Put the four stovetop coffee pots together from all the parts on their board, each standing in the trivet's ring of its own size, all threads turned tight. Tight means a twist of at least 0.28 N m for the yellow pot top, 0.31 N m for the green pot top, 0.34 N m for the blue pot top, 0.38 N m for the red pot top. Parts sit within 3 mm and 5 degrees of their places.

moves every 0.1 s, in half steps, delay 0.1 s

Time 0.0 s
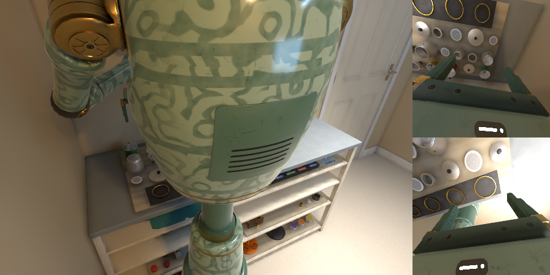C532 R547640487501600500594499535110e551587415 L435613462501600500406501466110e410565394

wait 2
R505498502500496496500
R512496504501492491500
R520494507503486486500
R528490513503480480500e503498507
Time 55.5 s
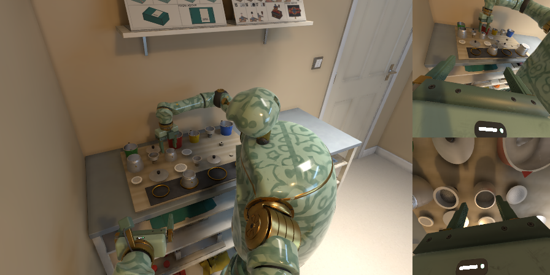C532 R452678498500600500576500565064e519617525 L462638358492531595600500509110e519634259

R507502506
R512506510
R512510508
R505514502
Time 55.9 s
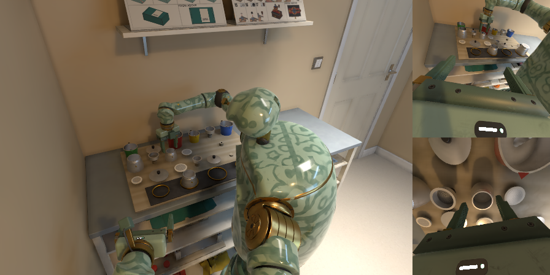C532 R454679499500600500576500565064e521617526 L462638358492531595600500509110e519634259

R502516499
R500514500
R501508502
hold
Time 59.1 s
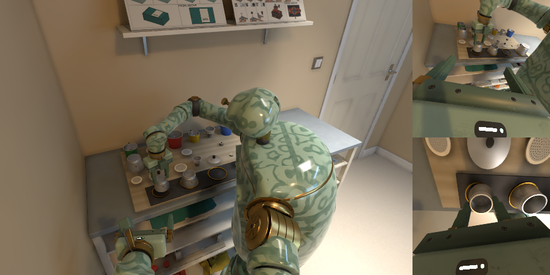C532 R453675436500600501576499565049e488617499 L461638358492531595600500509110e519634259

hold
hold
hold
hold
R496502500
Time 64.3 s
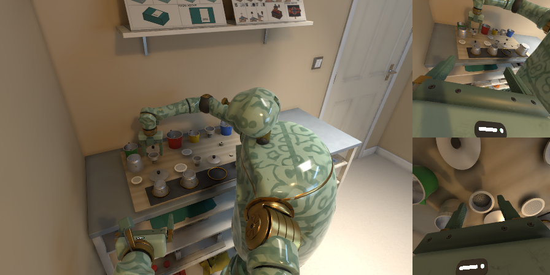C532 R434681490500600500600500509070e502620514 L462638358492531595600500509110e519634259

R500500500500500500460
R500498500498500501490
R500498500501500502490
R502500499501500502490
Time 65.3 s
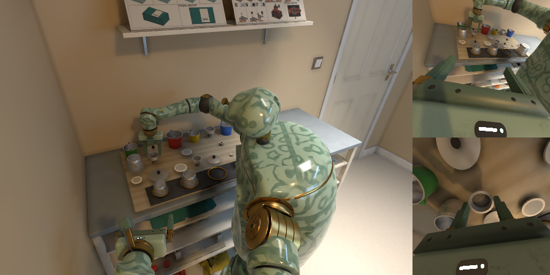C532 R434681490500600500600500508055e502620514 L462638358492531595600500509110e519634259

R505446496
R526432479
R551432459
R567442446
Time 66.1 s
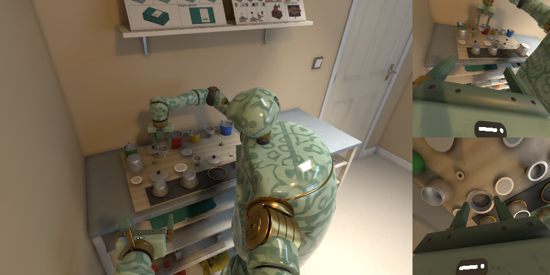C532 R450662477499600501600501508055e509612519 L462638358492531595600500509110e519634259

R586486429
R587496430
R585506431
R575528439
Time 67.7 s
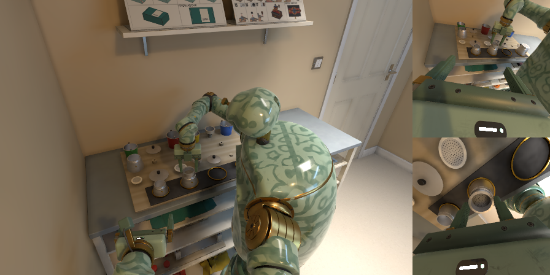C532 R482673449500600500600500508055e506618517 L461638358492531595600500509110e519634259

R500512500
R502508499
hold
hold
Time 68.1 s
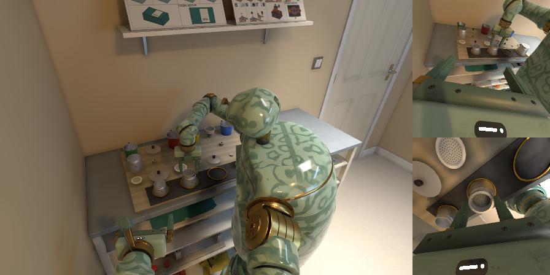C532 R482675449500600500600500508055e506620518 L461638358492531595600500509110e519634259

hold
R500502500
R500504500
R500504500
R500502500500500500516
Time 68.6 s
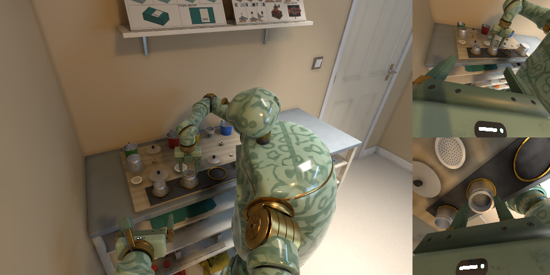C532 R482676449500600500600500508055e506620518 L462638358492531595600500509110e519634259

hold
hold
hold
R502498499
R502492499
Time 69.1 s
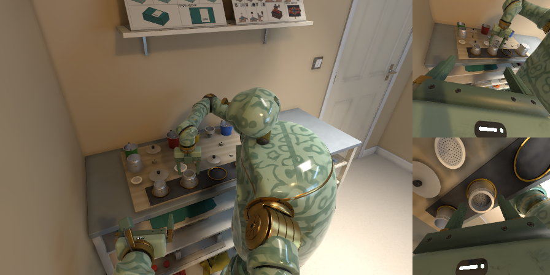C532 R482676449500600500600500508071e506621518 L462638358492531595600500509110e519634259

R500486500
R501488502
hold
hold
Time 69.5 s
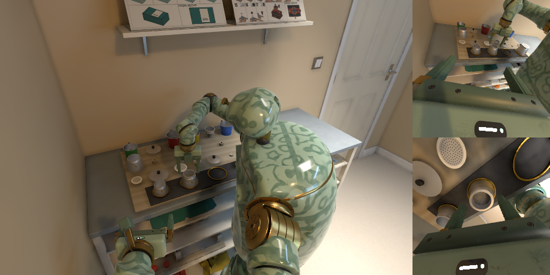C532 R482674449500600500600500508071e506620518 L462638358492531595600500509110e519634259

hold
hold
R504492516
R505486536500500500496
R509492558
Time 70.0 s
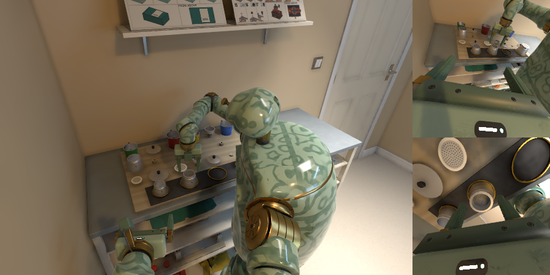C532 R482673452500600500600500508071e508619519 L461638358492531595600500509110e519634259

R512500577500500500497
R516508586
R520514586
R522518581
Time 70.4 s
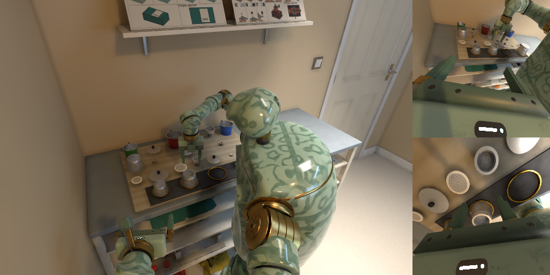C532 R485674469500600499600500508064e524619527 L462638358492531595600500509110e520634259

R522520575
R518522559
R513518540
R507510519
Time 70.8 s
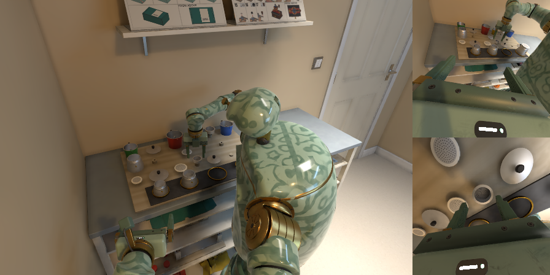C532 R489678483500600499600500508064e542621531 L462638358492531595600500509110e520634259

R502504506
hold
hold
R502506499
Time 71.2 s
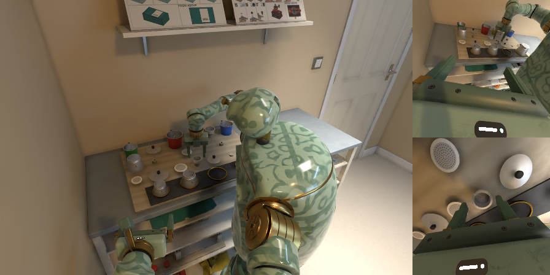C532 R489679485500600500600500508064e544621532 L462638358492531595600500509110e519634259

R504512500
R504514500
R502510499
R500506500
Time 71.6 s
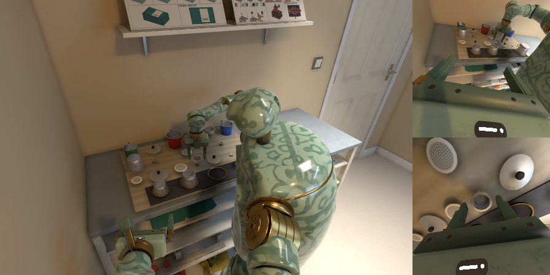C532 R490682485500600500600500508064e545621532 L462638358492531595600500509110e519634259

R500502500
hold
R500498500500500500460
R500500500500500500460
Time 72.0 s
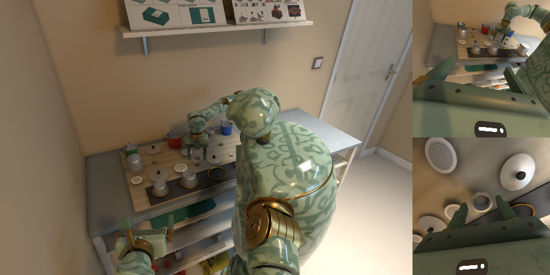C532 R490682485500600500600500508064e545622532 L462638358492531595600500509110e519634259

R500500500500500500460
R500500500500500500490
R500500500500500500490
R502500499500500500490
hold
hold
hold
R500500500
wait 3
R500476500
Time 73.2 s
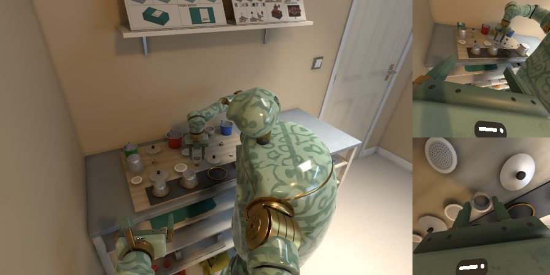C532 R490682485500600500600500508048e544622532 L462638358492531595600500509110e519634259

R499452496
R484440474
R464442452
R446454433
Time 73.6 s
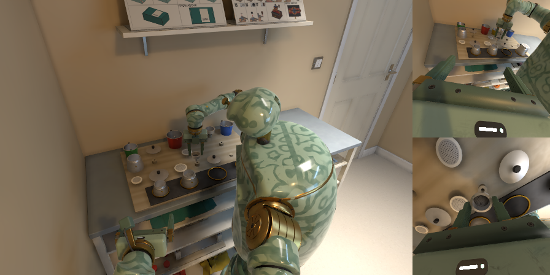C532 R487672481500600500600500508048e542620531 L462638358492531595600500509110e519634259

R439466425
R438476421e390478458
R439482418e396484452
R438488417e402490445
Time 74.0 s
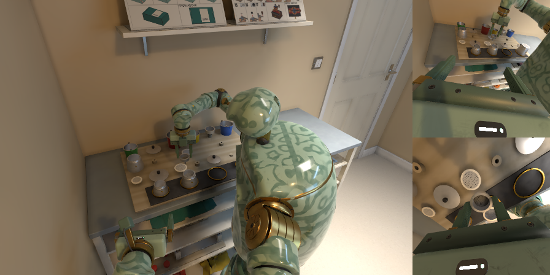C532 R474665465501600500600499508048e518616525 L462638358492531595600500509110e519634259

R436494417
R434496418
R437502419
R441514424
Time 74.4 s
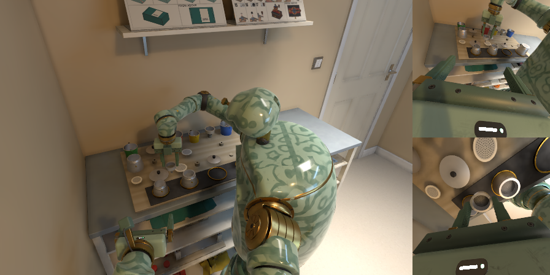C532 R461664446501600500600499508048e498614511 L462638358492531595600500509110e519634259

R449526434501498502500
R468538461
R489544487
R501530502
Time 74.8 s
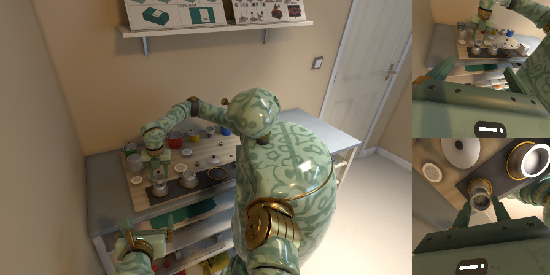C532 R452670434501600501600499508048e486616498 L461638358492531595600500509110e519634259

hold
hold
R500500500
hold
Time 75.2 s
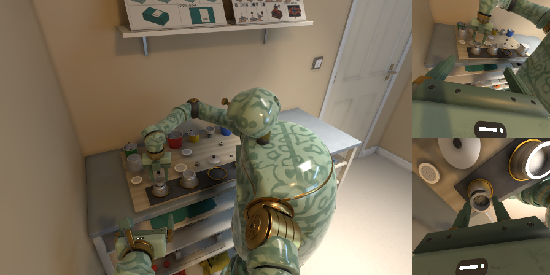C532 R452673435500600500600500509048e487619498 L462638358492531595600500509110e519634259

hold
R501500502
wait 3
R498506501498502501500
R495510504
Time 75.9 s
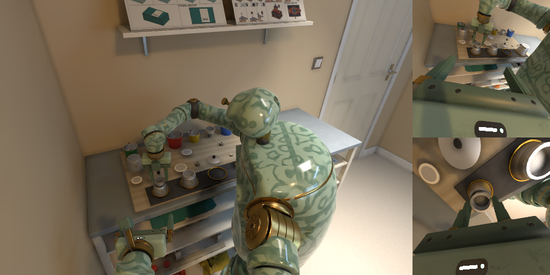C532 R452673435500600500600500508048e487619498 L462638358492531595600500509110e519634259

R497510503
R500508500
hold
hold
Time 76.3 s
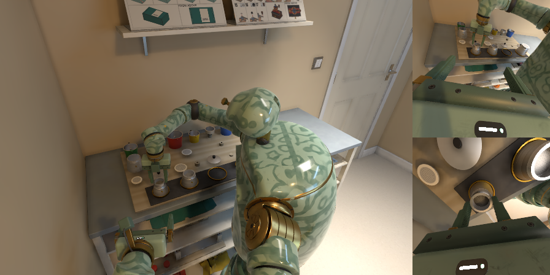C532 R451675435500600500600500508048e487620498 L461638358492531595600500509110e519634259

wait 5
R502506499
R502514499
hold
R500502500500500500516
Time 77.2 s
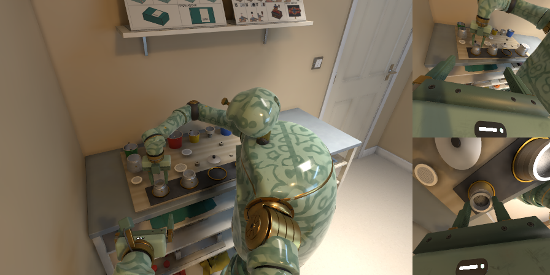C532 R451677435500600500600500508048e487621498 L462638358492531595600500509110e519634259

hold
hold
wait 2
R502492499
R502486499
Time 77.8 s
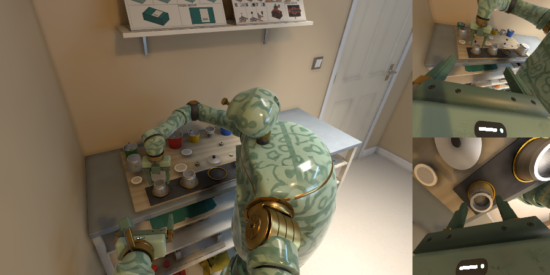C532 R451677435500600500600500508064e487621498 L462638358492531595600500509110e519634259

hold
R501496502
hold
hold
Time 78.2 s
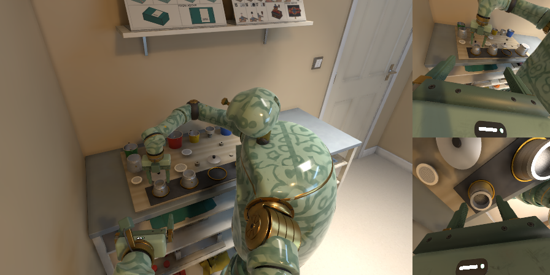C532 R451676435500600500600500508064e487620498 L462638358492531595600500509110e519634259

R502496499500500500470
R502494499
R502498499
R501504502
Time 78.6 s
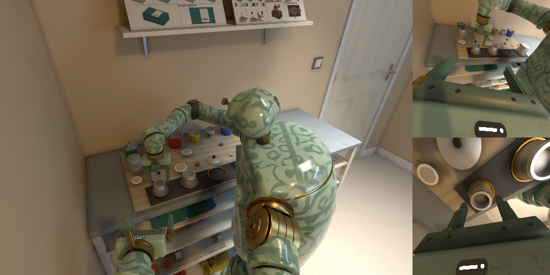C532 R451675435500600500600500508064e487620498 L462638358492531595600500509110e519634259

R501506502
R500506500
R502508499
R502508499
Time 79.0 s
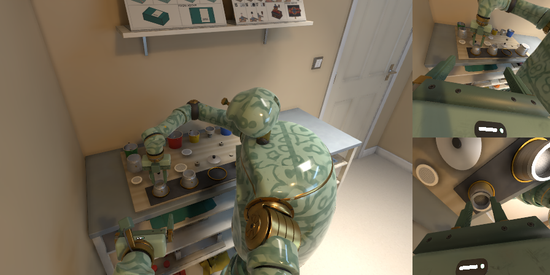C532 R451676435500600500600500508034e487621498 L462638358492531595600500509110e519634259

R500510500
R500514500
R500516500
R500518500
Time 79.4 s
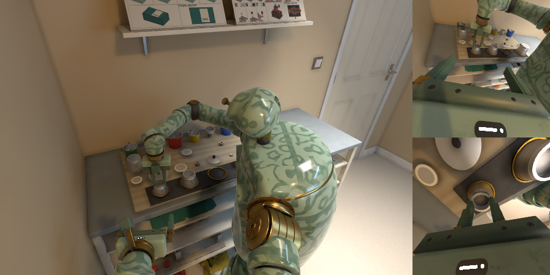C532 R451677435500600500600500508034e487621498 L462638358492531595600500509110e519634259

R500522500
R500524500
R500518500
hold
hold
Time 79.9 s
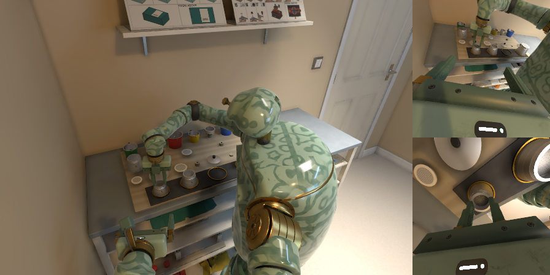C532 R451678435500600500600500508034e487622498 L462638358492531595600500509110e519634259

R500508500
R500498500
R500490500
R502484499
R502488499
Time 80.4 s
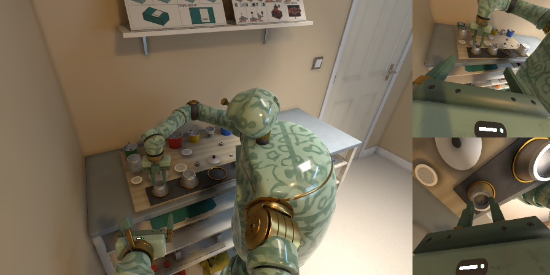C532 R451677435500600500600500508034e487621498 L461638358492531595600500509110e519634259

hold
hold
R488486507500500500503
R472474517500500500518
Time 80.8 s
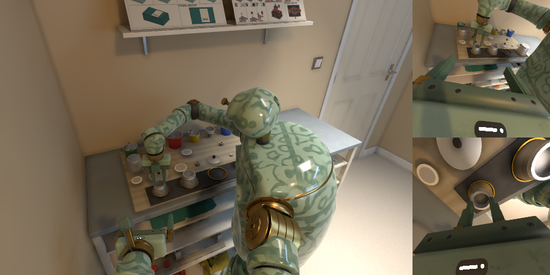C532 R451676435500600500600500508035e487620498 L461638358492531595600500509110e519634259

R449484530
R430502540500500500512
R421518545
R419530546
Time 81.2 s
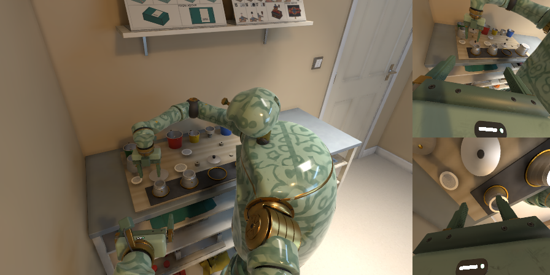C532 R438673442501600500600499508064e486618497 L462638358492531595600500509110e519634259

R424540542
R433544536
R451544527
R469536518
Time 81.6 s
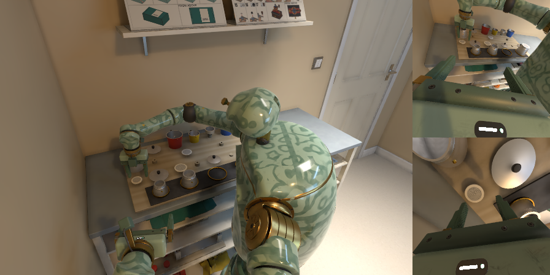C532 R423682451501600500600499508064e483621492 L461638358492531595600500509110e519634259

R486522508
hold
R500500500
hold
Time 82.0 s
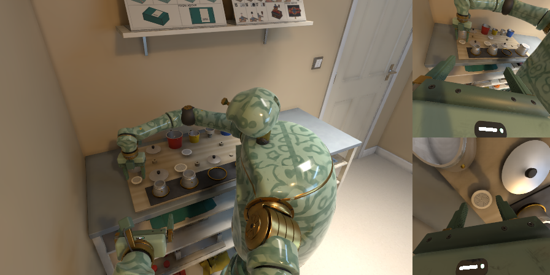C532 R420686452501600500600499508064e481624489 L461638358492531595600500509110e519634259

hold
R503506501
R503514501
R503514501
R500512500
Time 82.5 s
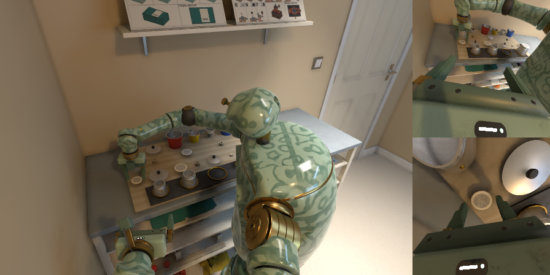C532 R420688452500600500600500508064e482624490 L462638358492531595600500509110e519634259

hold
R502502499
R502500499499500503460
R500500500499500503460
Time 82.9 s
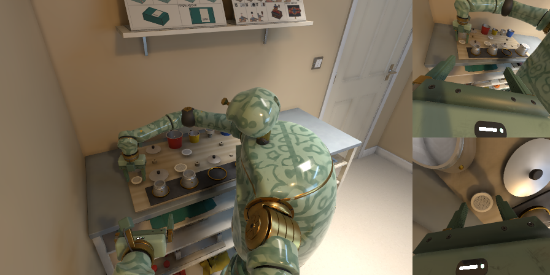C532 R420689452500600500600500508064e482625489 L461638358492531595600500509110e519634259

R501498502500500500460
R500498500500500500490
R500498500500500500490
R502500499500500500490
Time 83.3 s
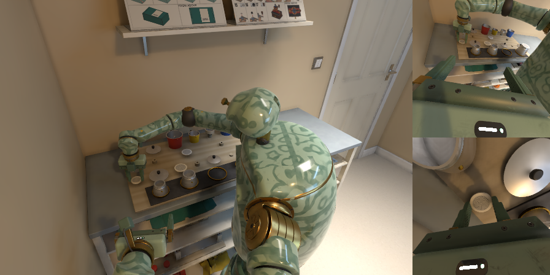C532 R420689452500600499600501508047e482626490 L461638358492531595600500509110e519634259

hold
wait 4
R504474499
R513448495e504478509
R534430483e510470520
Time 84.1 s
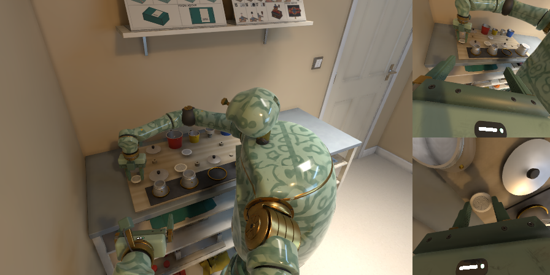C532 R421686452499600499600501508046e482625490 L461638358492531595600500509110e519634259

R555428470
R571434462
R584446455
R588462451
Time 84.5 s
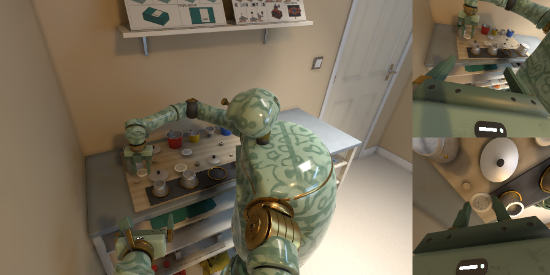C532 R431673447498600499600502508048e485618496 L461638358492531595600500509110e519634259

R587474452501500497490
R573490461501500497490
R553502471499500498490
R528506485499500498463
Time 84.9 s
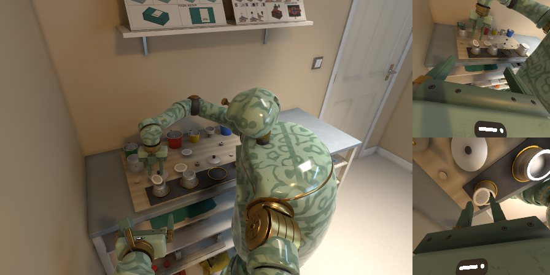C532 R449667437499600500600501508037e487615498 L462638358492531595600500509110e519634259

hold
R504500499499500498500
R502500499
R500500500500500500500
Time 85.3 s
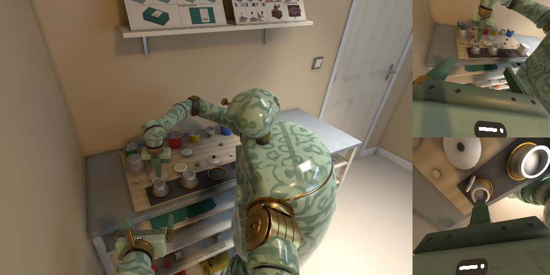C532 R452668435499600500600501508000e487616499 L461638358492531595600500509110e519634259

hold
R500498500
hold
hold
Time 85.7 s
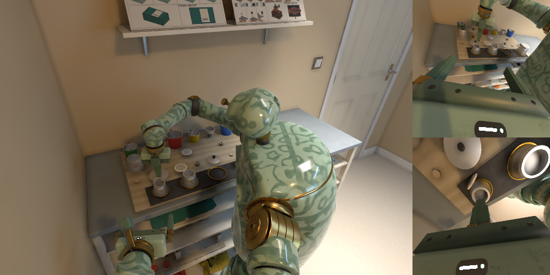C532 R452668435499600500600501508000e487616498 L462638358492531595600500509110e519634259

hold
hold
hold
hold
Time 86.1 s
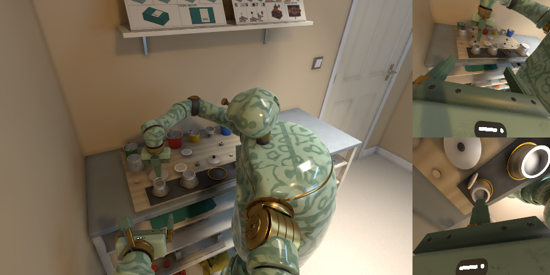C532 R452668435499600500600501508000e487615498 L462638358492531595600500509110e519634259

R498494511504480500524
R494488524510460503540
R491494527511450502540
R492504524512446504523
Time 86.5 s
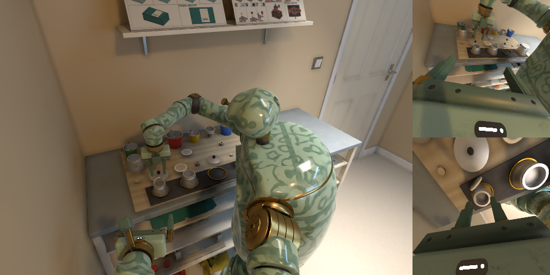C532 R450666439498600504596501527052e488613499 L461638358492531595600500509110e519634259

R491514521512444504500
R493518520510446505500
R493528515508458505500
R495532510506472504500
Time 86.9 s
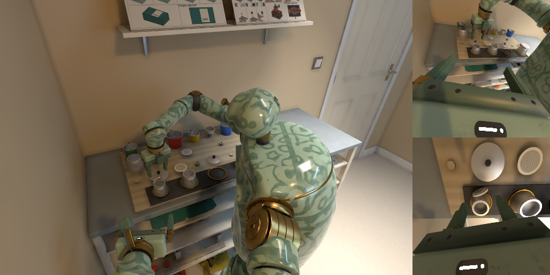C532 R449669443493599510580500560063e489610500 L461638358492531595600500509110e519634259

R498522505503486503500
R499506503501496502500
hold
hold
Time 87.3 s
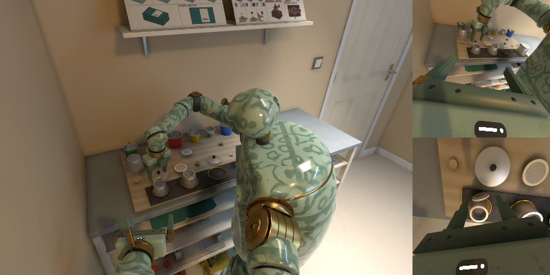C532 R448674444489599512571500570063e489611500 L462638358492531595600500509110e519634259

R499504498499498498500
R497508497499494498500
R495512498
R498516501
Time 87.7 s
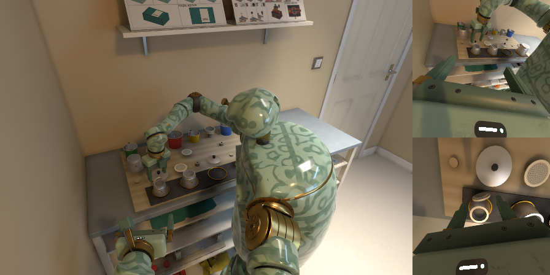C532 R447675444489599511570500571063e489612500 L462638358492531595600500509110e519634259

R499522503
R499526503
R497528503
R499526503
